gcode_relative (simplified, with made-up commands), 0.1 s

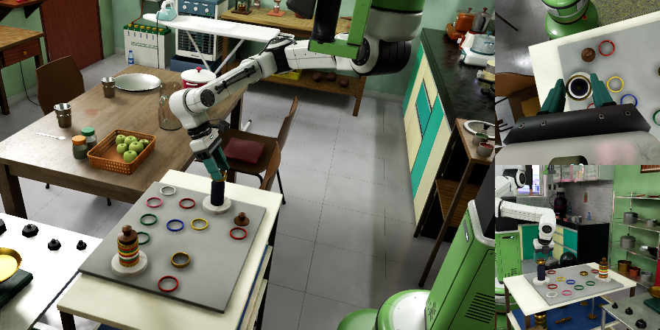R 683 25 143, -50 0 -86, 1 100 0, 48. Base. Camera 335 1036 817, 22 -83 -52, -95 -30 8

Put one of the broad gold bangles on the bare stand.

G91 G1 X0.4 Y-0.1 Z-9.3 A0.0 B0.0 C0.0 S44.0
